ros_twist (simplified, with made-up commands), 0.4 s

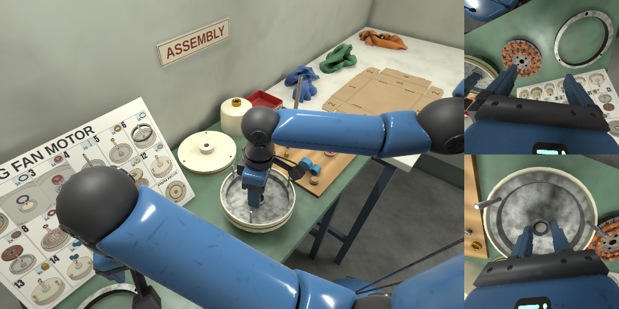R 452 51 66, 0 0 -100, -43 90 0, 39. L 438 340 176, 13 -8 -99, 50 87 0, 94. Base. Camera 199 372 618, 51 -49 -71, -72 -70 -3

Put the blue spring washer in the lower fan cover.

right_twist: {linear: {x: 0.008, y: -0.048, z: 0.059}, angular: {x: 0.00, y: 0.00, z: 0.00}}
right_gripper: {position: 0.044}
left_twist: {linear: {x: 0.000, y: 0.000, z: 0.000}, angular: {x: 0.00, y: 0.00, z: 0.00}}
left_gripper: {position: 0.094}
cmd_vel: {linear: {x: 0.000, y: 0.000}, angular: {z: 0.000}}
